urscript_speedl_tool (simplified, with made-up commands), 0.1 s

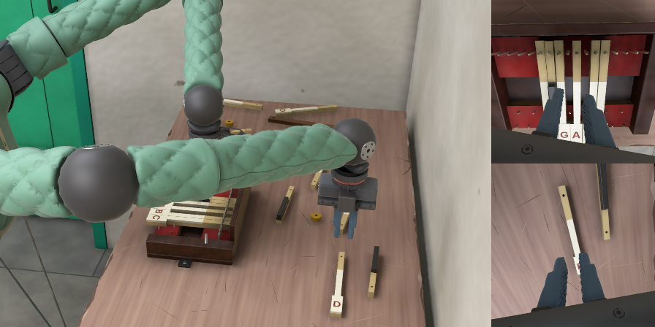R 203 881 1158, 0 100 0, 99 0 -17, 16. L -85 917 1369, 0 100 0, -38 0 -93, 24. Base. Camera 1024, 0 53 85, 100 -1 0

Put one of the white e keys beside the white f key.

right: speedl(in_tool([0.003, 0.000, 0.000, 0.00, 0.00, 0.00]), a=5)
right: rq_move(218)
left: speedl(in_tool([0.066, -0.172, -0.030, -0.01, 0.00, 0.71]), a=5)
left: rq_move(198)
set_base([0.000, 0.000, 0.00])
